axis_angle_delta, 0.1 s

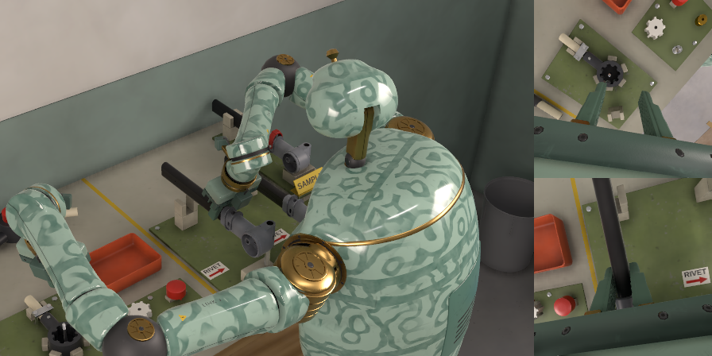R 416 -24 112, 39 -13 -91, -33 -94 0, 19. L 496 369 175, 2 -26 -97, -100 -9 0, 45. Base. Camera -314 1228 1249, 36 -73 -59, -88 -48 5

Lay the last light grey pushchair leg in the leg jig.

right position: 0.0 0.0 0.0; rotation: -0.10 0.26 -0.96 0.2; gripper: 0.0
left position: 0.0 0.0 0.0
